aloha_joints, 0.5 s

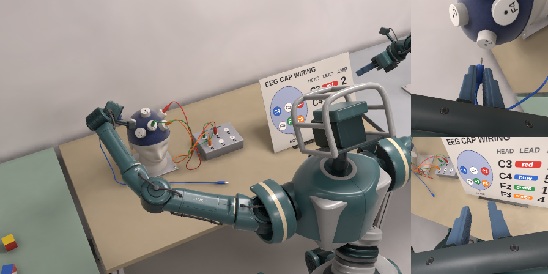R joints 133 87 -83 105 -60 94 11, 370 -369 1124, 53 45 -71, 42 -87 -24, 27. L joints 110 60 -89 52 -60 69 -155, 628 465 1056, 68 -42 -61, -26 64 -72, 11. Torso joints 246. Base. Camera -714 754 2116, 69 -32 -66, -45 -89 -3
[1.916, 1.049, -1.556, 0.903, -1.048, 1.206, -2.706, 0.10, 2.328, 1.519, -1.448, 1.835, -1.055, 1.632, 0.198, 0.25, 0.246, 0.000, 0.000, 0.000]

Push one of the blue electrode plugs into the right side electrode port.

[1.908, 1.050, -1.552, 0.907, -1.043, 1.203, -2.707, 0.00, 2.328, 1.519, -1.448, 1.835, -1.055, 1.632, 0.198, 0.25, 0.246, 0.000, 0.000, 0.000]
